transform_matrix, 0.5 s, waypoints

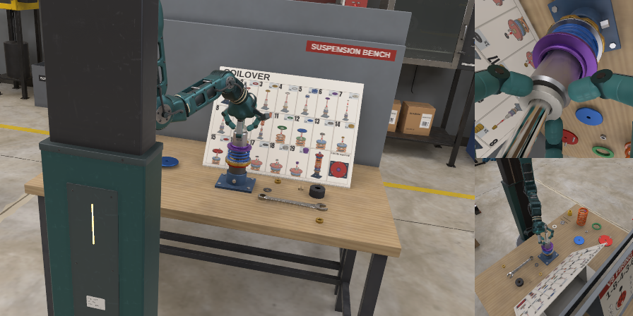R 473 -201 199, 41 4 -91, -54 82 -21, 40, tips 0 -30 137, 20 12 133, -27 15 136. Base. Camera -967 -430 692, 92 15 -37, 19 -98 9
matrix: -0.737 -0.538 0.409 0.473 -0.576 0.816 0.036 -0.201 -0.353 -0.209 -0.912 0.199; gripper: 0.040; thumb: 0.000 -0.030 0.137; index: 0.020 0.012 0.133; middle: -0.027 0.015 0.136
base: 0.000 0.000 0.000

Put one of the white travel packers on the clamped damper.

matrix: -0.739 -0.539 0.404 0.473 -0.577 0.816 0.036 -0.201 -0.349 -0.207 -0.914 0.197; gripper: 0.046; thumb: 0.000 -0.033 0.137; index: 0.023 0.013 0.133; middle: -0.030 0.017 0.139
